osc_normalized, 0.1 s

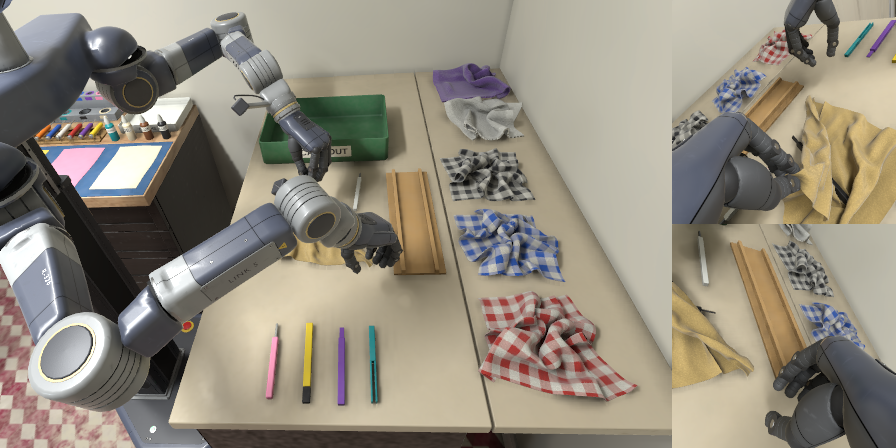R 596 -153 77, 0 -1 -100, 71 70 -1, 22, tips 15 28 124, 21 65 126, 4 66 125, -13 66 122, -28 68 109. L 482 63 96, -2 -19 -98, -87 49 -7, 0, tips 17 -40 125, 23 -53 127, 8 -50 126, -12 -47 122, -27 -49 109. Base. Camera 602 -637 641, -7 71 -70, 100 4 -7

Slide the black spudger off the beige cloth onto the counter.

[0.003, 0.000, 0.005, -0.003, 0.009, 0.016, 0.53, 0.000, 0.000, 0.000, 0.000, 0.000, 0.000, 0.000, 0.000, 0.000, 0.000, 0.000, 0.000, 0.000, 0.000, 0.000, -0.008, 0.004, 0.001, 0.000, 0.000, 0.000, 0.99, 0.000, 0.000, 0.000, 0.000, 0.000, 0.000, 0.000, 0.000, 0.000, 0.000, 0.000, 0.000, 0.000, 0.000, 0.000, 0.000, 0.000, 0.000]
